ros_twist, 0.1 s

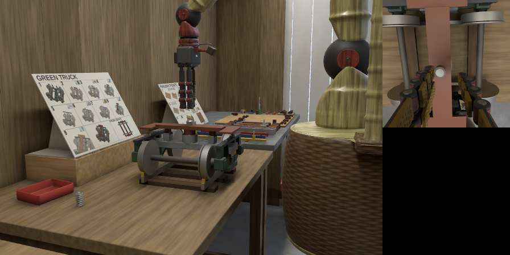R 515 -17 257, 0 0 -100, 0 -100 0, 36. Base. Camera 62 1103 364, 37 -92 -16, -93 -37 -1

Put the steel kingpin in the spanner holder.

twist: {linear: {x: -0.012, y: 0.033, z: -0.094}, angular: {x: 0.00, y: 0.00, z: 0.00}}
gripper: {position: 0.036}
cmd_vel: {linear: {x: 0.000, y: 0.000}, angular: {z: 0.00}}
